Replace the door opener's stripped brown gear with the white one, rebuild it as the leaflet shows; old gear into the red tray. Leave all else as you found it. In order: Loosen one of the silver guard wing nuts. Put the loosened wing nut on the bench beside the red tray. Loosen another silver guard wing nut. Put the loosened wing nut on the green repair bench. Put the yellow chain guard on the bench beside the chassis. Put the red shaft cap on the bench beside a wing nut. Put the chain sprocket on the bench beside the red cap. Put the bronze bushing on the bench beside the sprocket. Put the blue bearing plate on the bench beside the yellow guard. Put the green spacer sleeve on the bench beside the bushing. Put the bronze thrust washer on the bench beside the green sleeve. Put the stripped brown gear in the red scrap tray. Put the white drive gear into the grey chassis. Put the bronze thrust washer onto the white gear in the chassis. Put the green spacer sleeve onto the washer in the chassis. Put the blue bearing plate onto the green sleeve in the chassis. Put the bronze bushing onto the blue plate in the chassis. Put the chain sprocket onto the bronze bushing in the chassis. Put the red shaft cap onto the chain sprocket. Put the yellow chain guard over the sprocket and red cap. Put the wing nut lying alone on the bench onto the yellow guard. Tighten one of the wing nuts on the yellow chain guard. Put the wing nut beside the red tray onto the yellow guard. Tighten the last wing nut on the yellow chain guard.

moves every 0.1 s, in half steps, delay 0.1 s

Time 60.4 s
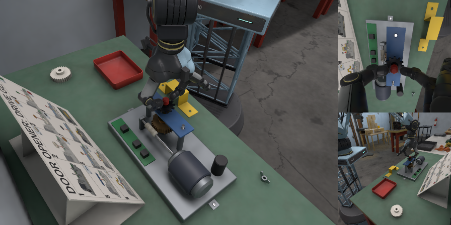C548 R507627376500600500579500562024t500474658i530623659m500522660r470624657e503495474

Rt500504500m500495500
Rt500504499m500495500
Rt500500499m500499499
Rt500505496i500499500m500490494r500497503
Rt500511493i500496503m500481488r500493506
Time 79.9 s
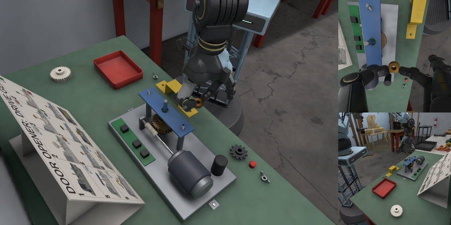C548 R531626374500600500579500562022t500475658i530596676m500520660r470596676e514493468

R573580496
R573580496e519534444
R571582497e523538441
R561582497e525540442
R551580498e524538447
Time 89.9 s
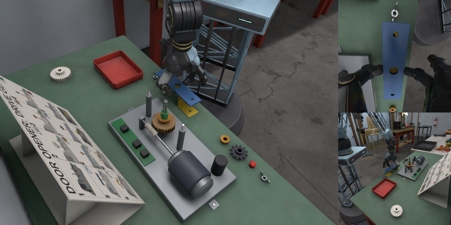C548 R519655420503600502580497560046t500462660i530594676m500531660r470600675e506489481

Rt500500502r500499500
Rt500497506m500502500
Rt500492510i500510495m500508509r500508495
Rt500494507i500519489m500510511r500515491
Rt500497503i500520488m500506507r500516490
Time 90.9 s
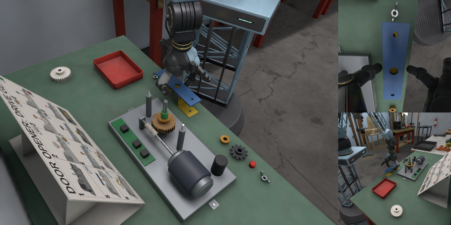C548 R519656420503600502580496560062t500456668i530624658m500541669r470617664e505490481

Rr500509492
Rr500504496
hold
R500494500i500500499
R500486500
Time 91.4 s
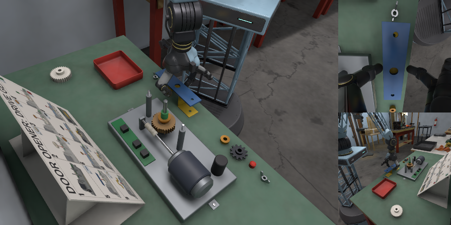C548 R519656420503600502580496560060t500458667i530624657m500541669r470625657e505490481

R500472500i500502498
R500460500
R497446486t500503495i500504496m500496495
R491434465t500507491m500492491
R483430438500500500500t500509492m500490493
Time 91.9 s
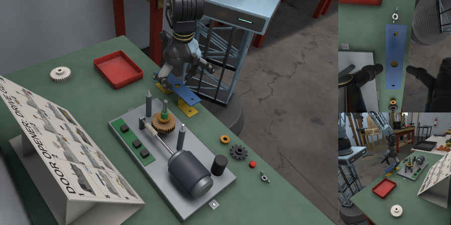C548 R518646419502600502580497560055t500460664i530622660m500538666r470625657e508486487

R478432417t500509495m500490496
R477436405499498502500m500497499
R477440399t500504500m500497499
R478442400t500498504
R473442399499500502500t500493505i500503497m500495499r500497503
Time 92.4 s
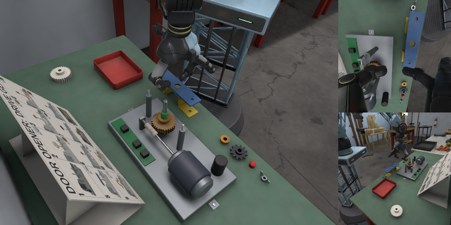C548 R513629397502600502579498561035t500470657i530620661m500528660r470625656e507486486

R475454405497500503500t500502500i500505496m500498500r500500501
R479474413
R484506436t500505498
R492538467i500504496
R498562492r500501499
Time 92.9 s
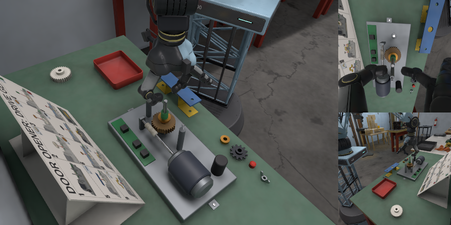C548 R507623376501600501579499561032t500471658i530623659m500526660r470624658e504493476

R500572502
R500568502i500504496
R500554500
R502536500r500502498
R500522500
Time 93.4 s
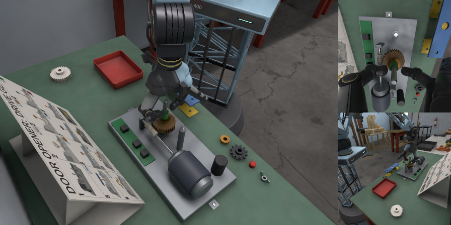C548 R507639376500600501579499561031t500471658i530622660m500526660r470623658e501500469

hold
R499504502
hold
Rt500504500i500503497m500497501r500502498
Rt500505500m500496501
Rt500505500m500495500
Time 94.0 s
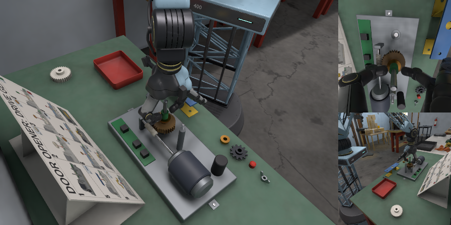C548 R507641376500600500579500561030t500472658i530622660m500525660r470623659e501501468

Rt500504500m500495500
Rt500503500m500495500
Rt500498500m500495500
Rt500499499m500498499
Rt500502498i500502499m500496497r500501499
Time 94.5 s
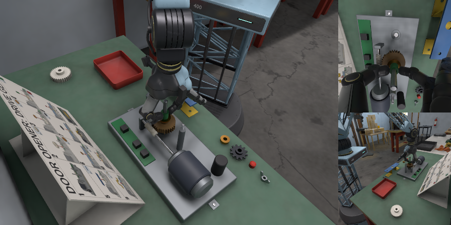C548 R507641376500600500579500561019t500476659i530621660m500518661r470622660e501501468

Rt500505497i500497502m500494496r500496503
Rt500505497i500493506m500493496r500493506
Rt500506498i500492506m500492497r500492506
Ri500492506r500494504
Ri500492505
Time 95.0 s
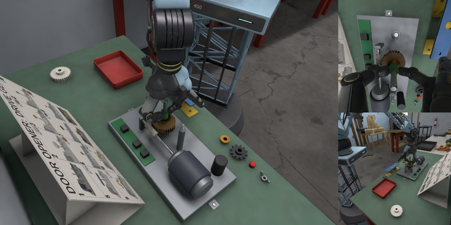C548 R507641376500600500579500561017t500477657i530614666m500517659r470612667e501501468

Ri500492505r500494504
Ri500492505r500493504
R500490500i500492505
R500476500i500493504r500496502
R500454500m500492496r500496502
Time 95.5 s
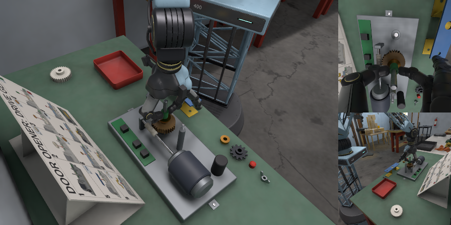C548 R507640376500600500579500561017t500478657i530602673m500518660r470603673e501501468

R500434500r500495502
R500422500
R502420501i500498501r500496502
R515430502r500496502
R545446506
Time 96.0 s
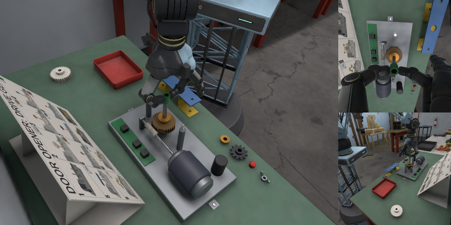C548 R508622376500600500579500561017t500478657i530598675m500518660r470597675e504494475

R570486508
R584534508
R583572511
R581586511500498500500
R579586512
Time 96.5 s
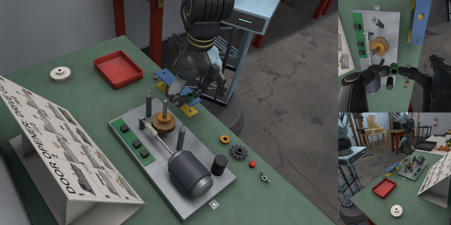C548 R526627378500600500579500561017t500478657i530598675m500518660r470595677e511491473

R579588510
R577590510
R575590511e521536441
R568588510
R555588507
